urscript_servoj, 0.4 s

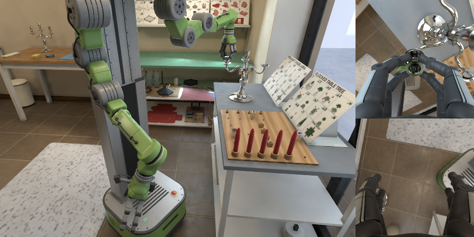R joints 8 -25 49 51 127 102 6, 341 -328 712, -20 -34 -92, -75 66 -8, 126, tips 18 -74 147, 18 74 147, -18 74 147, -18 -74 147. L joints 90 34 63 1 44 -121 129, 97 762 1017, 5 0 -100, 100 -5 5, 16, tips 18 16 146, 18 -16 146, -18 -16 147, -18 16 147. Torso joints 761. Base. Camera 810 -601 1379, -57 66 -49, 76 65 -1
servoj([0.1477, -0.4421, 0.8620, 0.8865, 2.2111, 1.7790, 0.1018]) # right
rq_move(0) # right
set_thumb([0.018, -0.074, 0.147]) # right
set_index([0.018, 0.074, 0.147]) # right
set_middle([-0.018, 0.074, 0.147]) # right
set_ring([-0.018, -0.074, 0.147]) # right
servoj([1.5637, 0.5853, 1.1050, 0.0180, 0.7699, -2.1077, 2.2574]) # left
rq_move(223) # left
set_thumb([0.018, 0.016, 0.146]) # left
set_index([0.018, -0.016, 0.146]) # left
set_middle([-0.018, -0.016, 0.147]) # left
set_ring([-0.018, 0.016, 0.147]) # left
set_torso([0.761])
set_base([0.000, 0.000, 0.0000])

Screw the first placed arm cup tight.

servoj([1.5625, 0.5575, 1.0635, 0.1321, 0.8065, -2.1696, 1.6712]) # left
rq_move(236) # left
set_thumb([0.019, 0.011, 0.146]) # left
set_index([0.018, -0.011, 0.145]) # left
set_middle([-0.018, -0.010, 0.145]) # left
set_ring([-0.018, 0.010, 0.145]) # left
set_base([0.000, 0.000, -0.0002])
